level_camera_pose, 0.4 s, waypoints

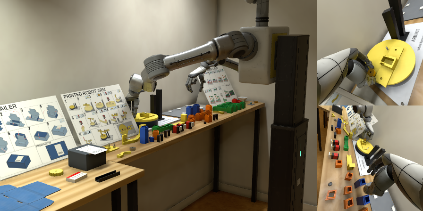R 228 412 2550, 0 100 0, -97 0 -22, 43, tips 14 21 134, 26 80 135, 7 80 135, -11 43 71. L -145 517 2324, -1 100 -1, 39 -1 -92, 24, tips 15 -31 134, 26 -73 136, 6 -70 135, -11 -43 70. Base. Camera 604, 0 20 98, 100 0 0
R557603887500600500403500478043t500500500i500500500m500500500r500500500 L464629831499600499539499408024t500500500i500500500m500500500r500500500 B500500500

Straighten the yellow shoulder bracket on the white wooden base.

R557603888500600500403500478043m500501500 L464629831501600499558499419004t501486496i499508498m500507497r500500498
